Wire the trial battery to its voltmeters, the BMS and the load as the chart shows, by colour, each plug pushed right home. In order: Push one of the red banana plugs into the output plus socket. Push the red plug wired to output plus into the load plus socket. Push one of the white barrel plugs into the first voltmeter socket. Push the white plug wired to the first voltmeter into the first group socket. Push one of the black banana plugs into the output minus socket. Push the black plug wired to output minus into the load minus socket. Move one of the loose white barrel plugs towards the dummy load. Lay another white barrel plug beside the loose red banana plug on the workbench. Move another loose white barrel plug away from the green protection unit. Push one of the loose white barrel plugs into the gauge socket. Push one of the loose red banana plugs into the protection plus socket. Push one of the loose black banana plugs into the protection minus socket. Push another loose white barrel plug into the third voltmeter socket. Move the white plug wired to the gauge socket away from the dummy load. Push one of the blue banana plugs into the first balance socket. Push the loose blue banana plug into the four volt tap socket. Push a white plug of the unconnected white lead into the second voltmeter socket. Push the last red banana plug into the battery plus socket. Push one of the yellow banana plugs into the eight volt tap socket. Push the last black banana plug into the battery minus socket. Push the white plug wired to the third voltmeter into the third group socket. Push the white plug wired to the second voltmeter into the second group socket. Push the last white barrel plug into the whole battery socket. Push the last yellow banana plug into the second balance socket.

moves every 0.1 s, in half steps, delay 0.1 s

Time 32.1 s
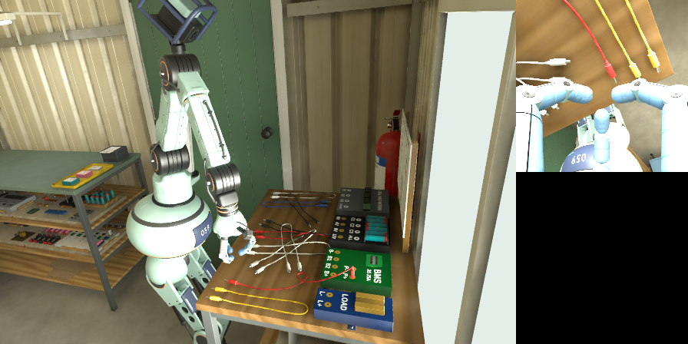C523 R468655458500600500401500487025t500480633i518510633m483510633e440527508

R509576489500528500500
R508568491498520499500
R503558495498512499500
R499546498
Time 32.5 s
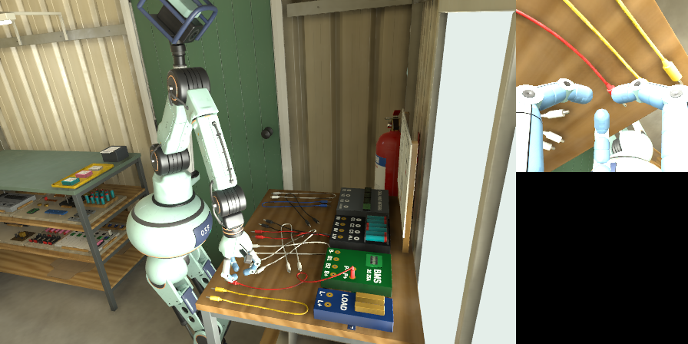C523 R470671456500600500400500506025t500480633i518510633m482510633e447536499

R500528500
R500518500
hold
R500502500
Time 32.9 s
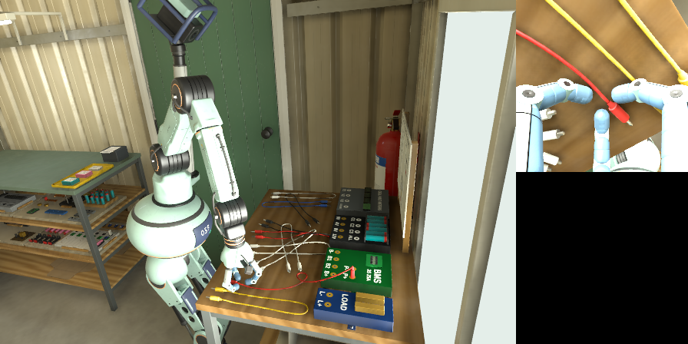C523 R470679456500600500400500508024t500480633i518510633m482510633e449541495

hold
hold
Ri499500500
Rt500505500i495497500m504498500
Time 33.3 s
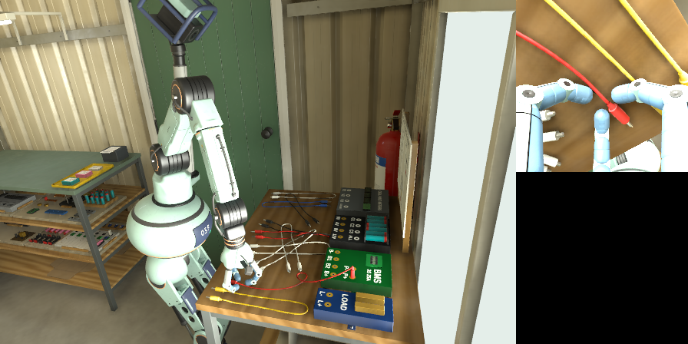C523 R470679456500600500400500508024t500480633i518510633m482510633e449541495

hold
Rt500504500i496497500m504498500
Rt500504500i496497500m504497500
Rt500504500i496497500m504497500
